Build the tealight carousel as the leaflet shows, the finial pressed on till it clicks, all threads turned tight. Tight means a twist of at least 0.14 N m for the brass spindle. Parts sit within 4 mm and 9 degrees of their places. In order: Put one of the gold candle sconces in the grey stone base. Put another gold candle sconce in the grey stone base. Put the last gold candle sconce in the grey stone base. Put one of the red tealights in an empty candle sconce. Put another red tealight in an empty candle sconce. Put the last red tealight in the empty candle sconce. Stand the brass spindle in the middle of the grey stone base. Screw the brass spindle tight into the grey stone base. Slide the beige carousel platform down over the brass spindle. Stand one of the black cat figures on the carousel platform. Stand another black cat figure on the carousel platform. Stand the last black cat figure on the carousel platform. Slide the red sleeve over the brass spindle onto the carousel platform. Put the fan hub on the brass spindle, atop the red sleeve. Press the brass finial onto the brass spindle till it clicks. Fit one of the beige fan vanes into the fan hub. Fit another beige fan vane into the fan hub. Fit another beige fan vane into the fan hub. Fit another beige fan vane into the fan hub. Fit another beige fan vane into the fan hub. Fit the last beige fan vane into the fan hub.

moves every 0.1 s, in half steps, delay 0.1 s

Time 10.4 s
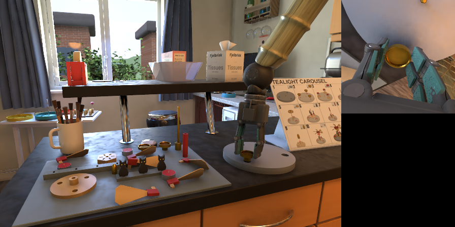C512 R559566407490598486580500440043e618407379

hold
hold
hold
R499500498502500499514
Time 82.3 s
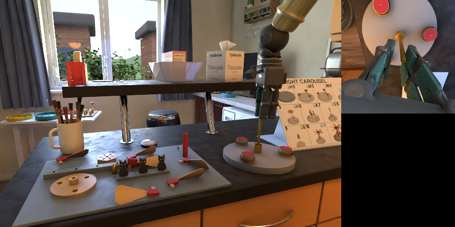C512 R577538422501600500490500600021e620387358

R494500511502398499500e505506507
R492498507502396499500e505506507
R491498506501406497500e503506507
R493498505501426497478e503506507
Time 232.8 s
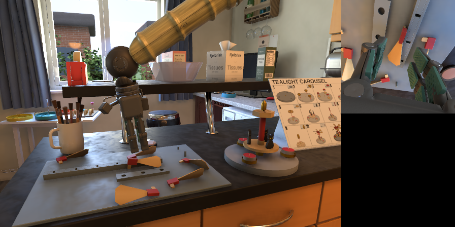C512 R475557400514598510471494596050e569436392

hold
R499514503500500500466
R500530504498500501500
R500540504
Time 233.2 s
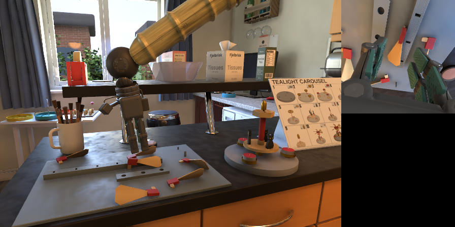C512 R475558400514598510471494596050e569437392

R499540503
R500532500
R500520500
R499510498
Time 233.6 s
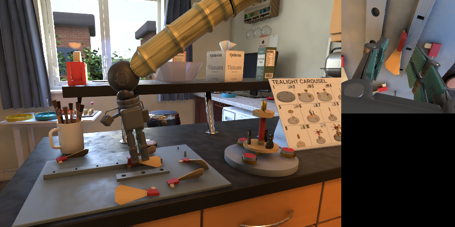C512 R475566401514599509471495596036e567442393

hold
hold
R499498498500500500484
hold
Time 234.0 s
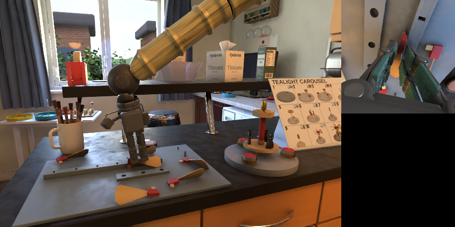C512 R475568401514599509471495596016e566443394

R500500500
hold
hold
hold
R500482500
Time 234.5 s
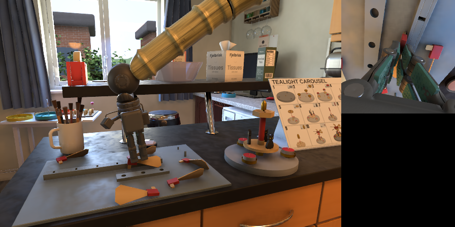C512 R475568401514599509471495596007e566443394

R504460500e512474493
R527442502502500499500
R554434507
R580436514503500497500
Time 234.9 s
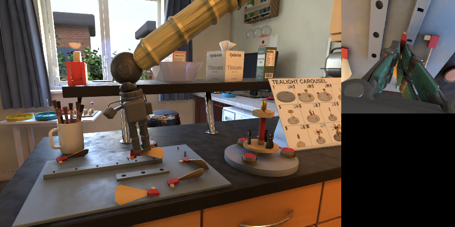C512 R478558402514598510471494596007e570437393

R599444517505502496500
R606448519505502496500
R605446517504500494500
R605446517504500494500
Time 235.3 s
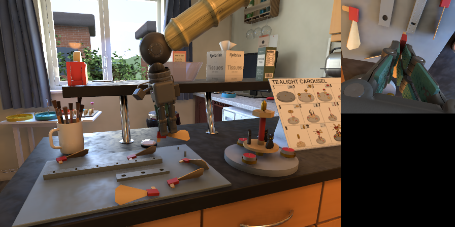C512 R500546406515598514472491595007e590427393

R603446517506500493500
R604448519506500493500
R605448517505502496500
R605446517505502496500e607476477
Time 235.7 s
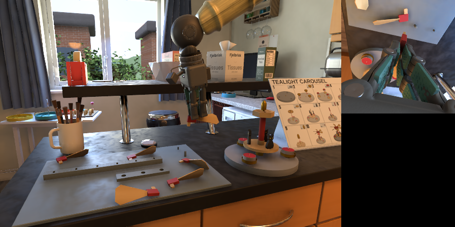C512 R522534409518597518471488595007e614420391

R606446519506500493500
R606446519506500493500
R605446517504502494500
R605446517504502494500
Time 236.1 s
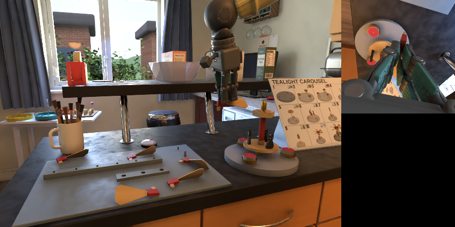C512 R545523413520596521471485594007e639416386

R604446519506500493500
R603446517506500493500
R601450516507502495500
R580468514505502496500
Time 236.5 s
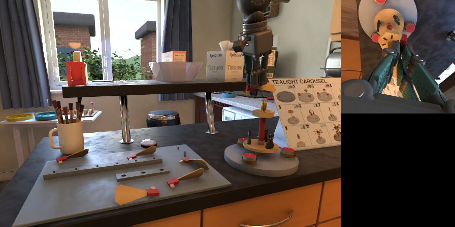C512 R568511417522594525470482594007e665419379

R558488512502500495500e554528485
R545500510502500495500e554564507
R543504507e563610525
R534534506503502497500e549630539
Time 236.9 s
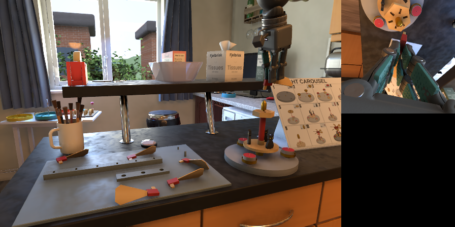C512 R580508419523593527470481593007e681430376

R517570504e524628544
R501572504e509598535
R496550500e506564521
R497524493e504534509
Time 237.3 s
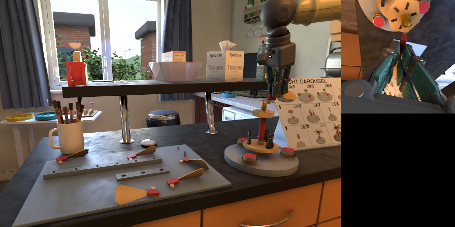C512 R584521421525593527470480594007e688455384

R499510492e505520502
R497504497
hold
hold
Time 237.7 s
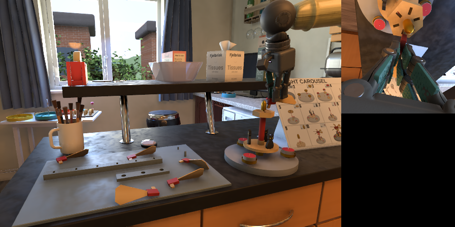C512 R584523420525593528470480593007e688459385

hold
hold
hold
R496496495
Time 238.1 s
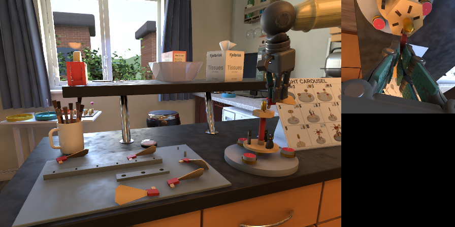C512 R584524420525593527471480593007e688460385

R495496493
hold
hold
hold
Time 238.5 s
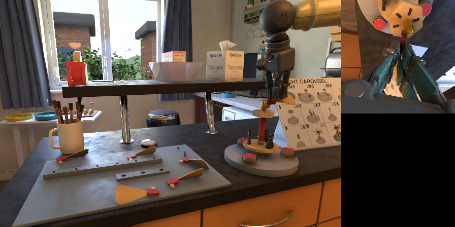C512 R584523420525593528470480593007e688459385

hold
R500500500500498500500
R501506502
R501510502
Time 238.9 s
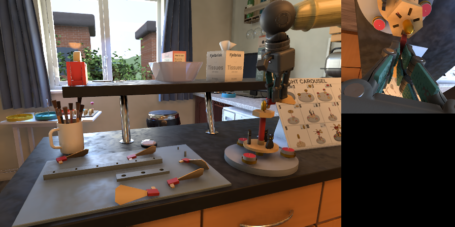C512 R584524420524593528470480593007e688460385

R500508500
R500504496
R502502493
R499502498490500497500
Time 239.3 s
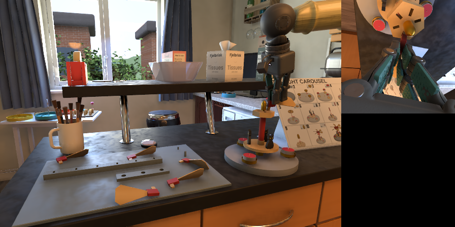C512 R584525420524593528470480593007e689461385

R497502508478500494500
R494504513470500490500
R494506513472500489500
R497502508483500494500
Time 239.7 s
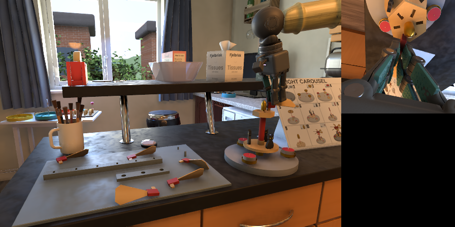C512 R584526422530595512469498595007e684456387

hold
R499498498
hold
hold
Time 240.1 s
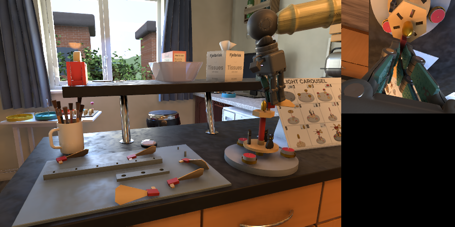C512 R584527422531595507469503595007e681453388

hold
R502500499
hold
R500500500
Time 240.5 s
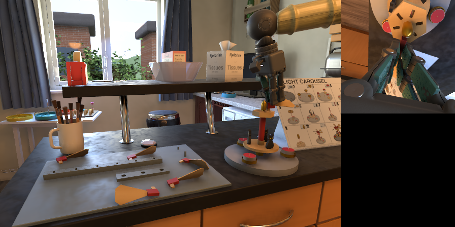C512 R584527422531595507469503595007e681453388

hold
hold
hold
R499504498
R499506498
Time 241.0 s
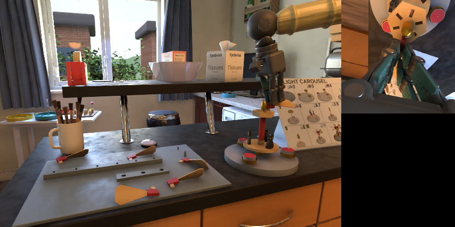C512 R584527423531595507469503595007e681453388

R499508498
R499506498500500500510
R500502500500500500505
R500500500
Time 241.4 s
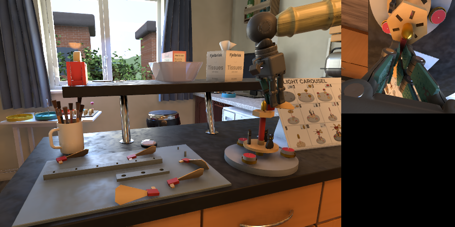C512 R584529422531595507469503595012e681454388

hold
R499496498
R499478498
R495460498500502500540
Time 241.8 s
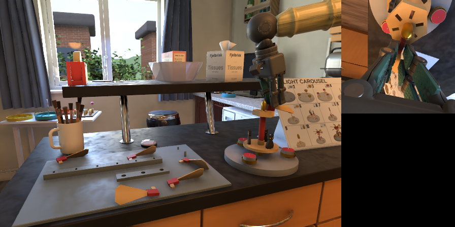C512 R584528423531595507469503595012e681454388

R472452494501510502540
R445456487501520502540
R414480482499534503527
R390508477500544504500
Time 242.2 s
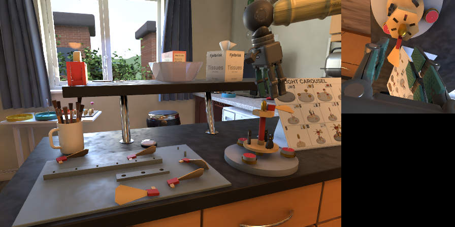C512 R578520422530595505477502597052e675446388

R383528475500548504500
R387540475498550505500
R394552477497552503500
R399564477497552503500
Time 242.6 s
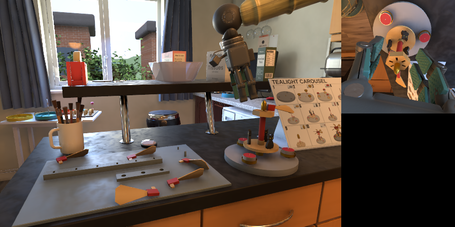C512 R554524417529596494512502599060e650434394

R406576479498550501500
R413584480497550499500
R418590483497550499500
R421590484497548497500
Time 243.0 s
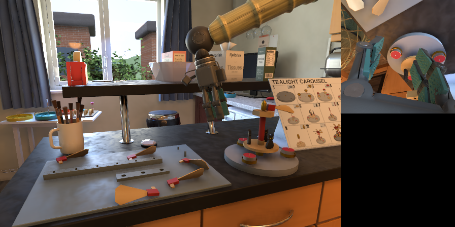C512 R533540412526595482548503588060e625434399

R430580485497542497500
R439566487499536496500
R458548491499526498500
R476530492500516500500
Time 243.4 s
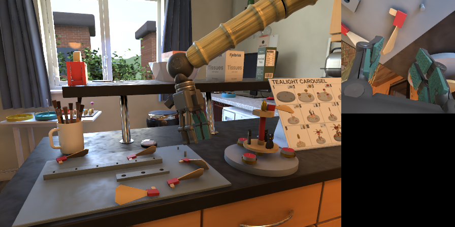C512 R518557409523593473573501568060e606441403

R490514497500508500500
R497504499
hold
hold
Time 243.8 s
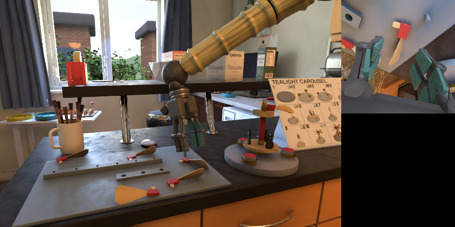C512 R515562408522593471578501563060e601443403

hold
hold
R502498499
hold
hold
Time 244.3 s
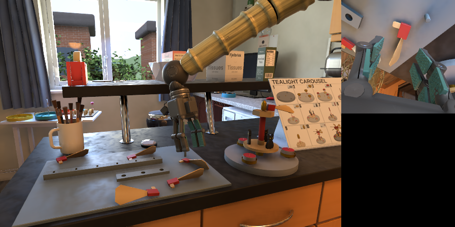C512 R515561408522593471578501563060e602443403

hold
R500514500499500498468
R500526500
R499534498499500498500
R498534501499500498500
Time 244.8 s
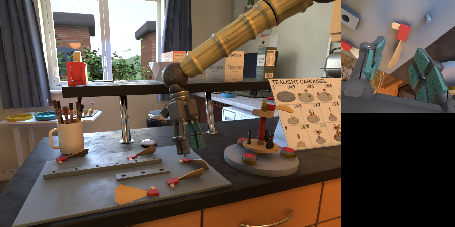C512 R515564408523593471578501563044e601445404

R498526501
R499518498
R499510498
hold
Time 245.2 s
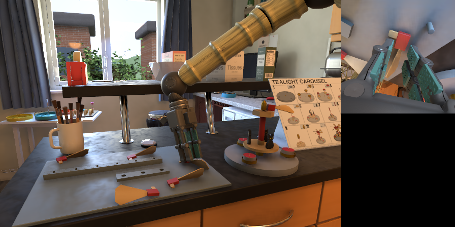C512 R515570408524592470578500563028e598448405

hold
R499498498500500500472
hold
hold
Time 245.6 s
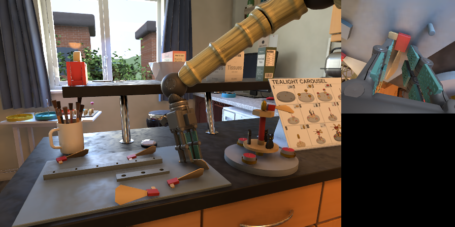C512 R515571408524592470578500563027e598448405

hold
hold
hold
R499478498
R495458498501494504500
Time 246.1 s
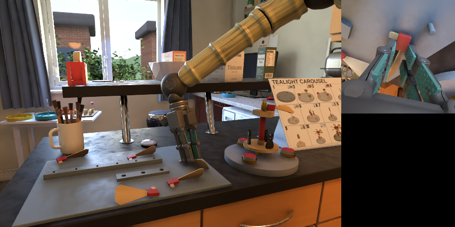C512 R515571408524592470578500563019e598448405

R474446489504476522500
R451448480508456538500
R434454474514440546500
R426464471517432549500
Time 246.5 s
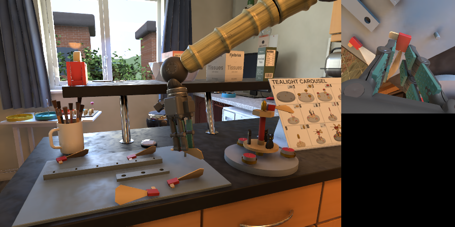C512 R507560405511597479560511579019e604444404

R424468470523428549500
R424472472529428547500
R424480470535430544500
R422490470539430540500
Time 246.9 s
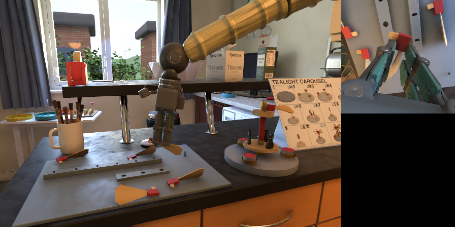C512 R491553400483598496506506600019e608443403

R422500470546430536500
R424508470550434534500
R433514471550442528500e456488492
R443518475547450522500
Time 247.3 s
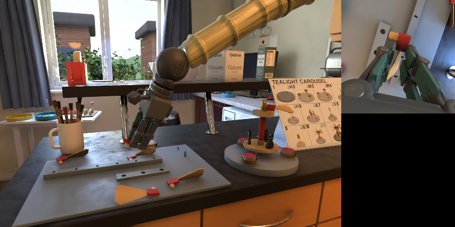C512 R474554394456589513461468586019e603441402

R446522476547454520500e471542514
R444526477550456517500e475568523
R444528479552458518500e468574521
R444534479552462516500e462578519
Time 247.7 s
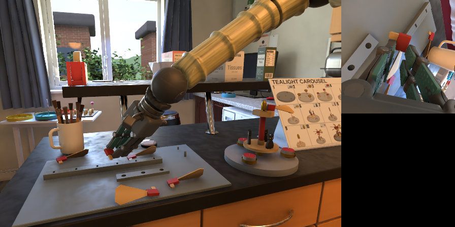C512 R462558389439575524442436551019e595447404

R449542479550468513500e459580516
R467546487534480510500e468566511
R487544494515492505500e484548508
R499532498e494534507
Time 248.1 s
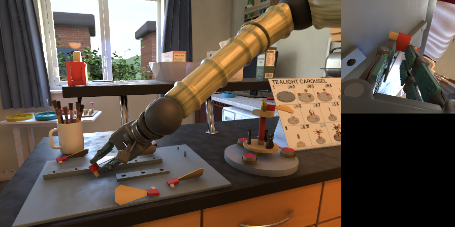C512 R453567386427561531441421518019e586461406

R502520499501500502510e497518503
R500508500500500500506e498506501
Re498506501
R500500500500500500500
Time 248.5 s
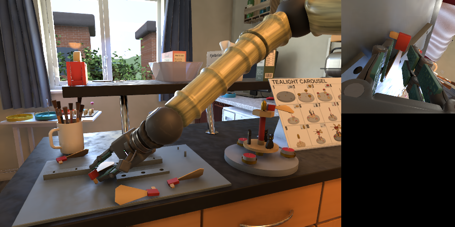C512 R453570385427561531441421517026e585466407

hold
R507490495
R518476491500500500525
R519468488499500487500e505450490
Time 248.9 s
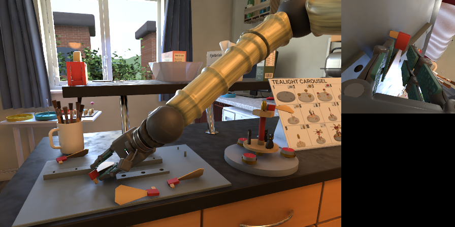C512 R454569385427561531441421517025e586466408

R512464491498500468500e473410470
R499472492497500458500e436380446
R485486495496500457500e412376429
R481492501498500458500e403394422
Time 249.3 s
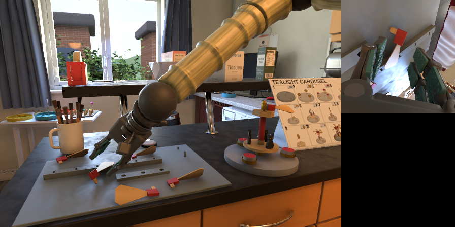C512 R456563383442576530425436518050e582450402

R479494506498500458500e418434438
R479494506496500457500e437484466
R479496506495498455500e450520487
R479496506496498450500e440530485
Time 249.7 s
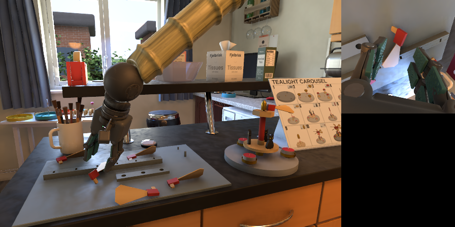C512 R452562385469591527409463519050e565436390

R474496504493498443500e416534471
R469494503492498436500e394546460
R467496502491496433500e381558448
R469496503490496435500e378558434
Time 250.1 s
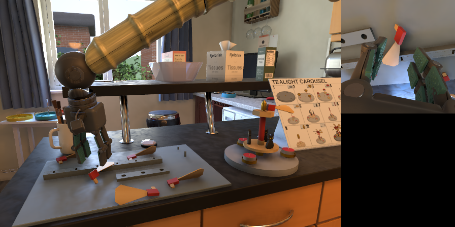C512 R446561386510597521402507517050e548444385

R474496504490498442500e384560427
R479494502493498454500
R486494501496498467500
R493498503498500479500
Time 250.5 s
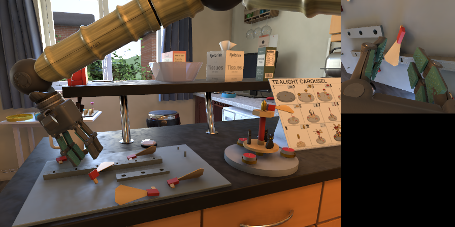C512 R441559386546588513411545512050e525457372

R499500503
R501500502503500497500
hold
hold
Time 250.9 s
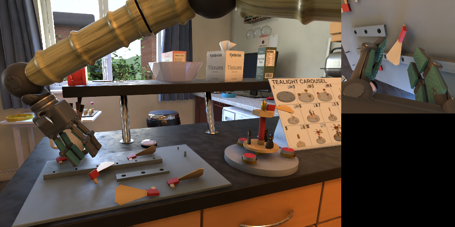C512 R440559386552584513415551512050e520462368

hold
hold
R498500501
hold
R500500500
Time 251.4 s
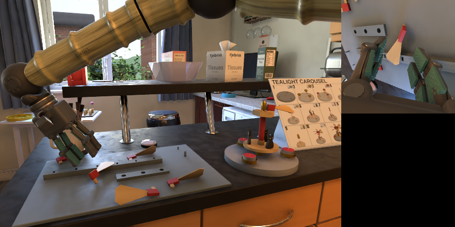C512 R440560386552584514415551512050e520462368

hold
hold
R508512499501502497466
R514524499502504495500
R518532497502502495500
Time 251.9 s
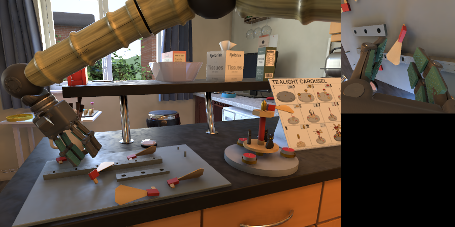C512 R441560386553584514415551513048e520462368

R518530497
R517526495
R512518497
R506510498
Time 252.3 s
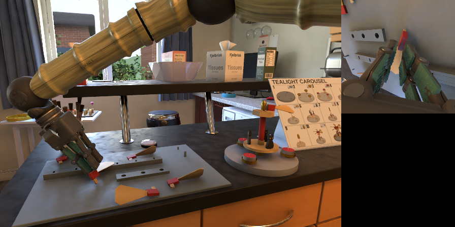C512 R445567386555583514416553514016e520465369

hold
hold
R502498499500502500484
hold
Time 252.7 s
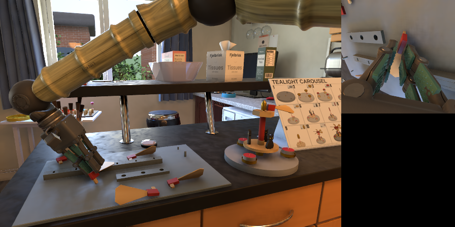C512 R445568386555583514416553514016e521465370

R500500500
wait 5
R499500498
hold
hold
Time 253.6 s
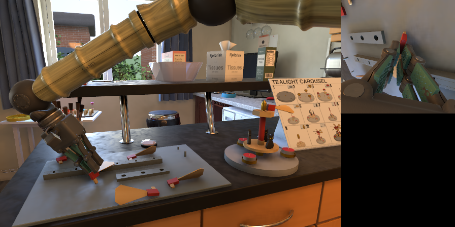C512 R445568386555582514417553515007e521465370

hold
R499480498
R506460500502502499500
R530446505509518505500
R556444510515538511500e558424529
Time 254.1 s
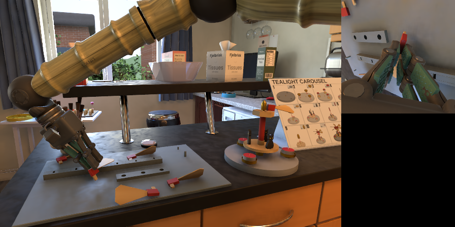C512 R446564386555582514417553516007e522462370

R585448518521556515500
R603456522526570518500
R612460523526576518500
R614460522526580516500
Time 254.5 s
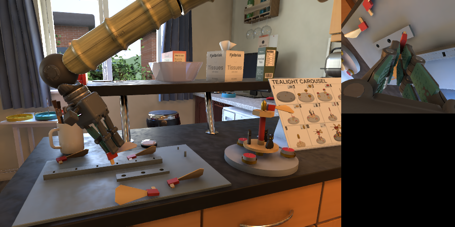C512 R462554389550586508425538554007e539444378

R614460522525582514500e612418523
R613460520522580513500e613422514
R613460520521582509500e613428509
R614460522519582505500
